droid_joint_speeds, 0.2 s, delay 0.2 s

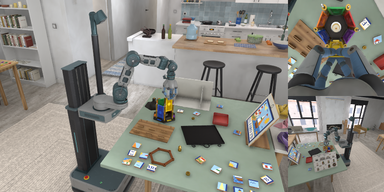R joints -2 -26 14 96 -4 71 30, 554 194 1019, -2 2 -100, 100 3 -2, 6, tips 0 -12 156, 12 0 156, 0 13 157, -13 0 156. Torso joints 587. Base. Camera 950 -1283 1801, -34 82 -45, 92 38 0

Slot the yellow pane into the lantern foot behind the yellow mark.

[0.01, -0.02, 0.14, 0.16, 0.03, -0.31, -0.02, 1.00, 0.000, 0.000, 0.000, 0.000, 0.000, 0.000, 0.000, 0.000, 0.000, 0.000, 0.000, 0.000, 0.000, 0.000, 0.000, 0.00]
